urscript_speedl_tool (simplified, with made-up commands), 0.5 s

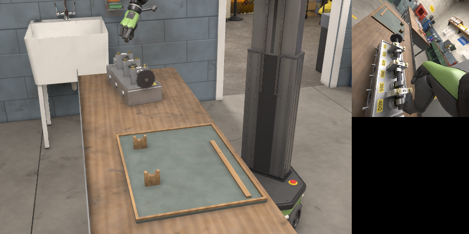R -228 508 1890, -23 97 6, -24 1 -97, 16, tips 17 24 106, 17 66 108, 6 44 74, -10 40 66. Base. Camera 1562, -1 43 90, 100 1 0

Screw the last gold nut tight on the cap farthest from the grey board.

speedl(in_tool([0.004, 0.004, 0.004, 0.00, -0.02, -0.03]), a=5)
rq_move(228)
set_thumb([0.000, 0.006, -0.001])
set_index([0.000, -0.003, 0.000])
set_middle([0.000, 0.000, -0.003])
set_ring([0.000, 0.000, 0.000])
set_base([0.000, 0.000, 0.000])
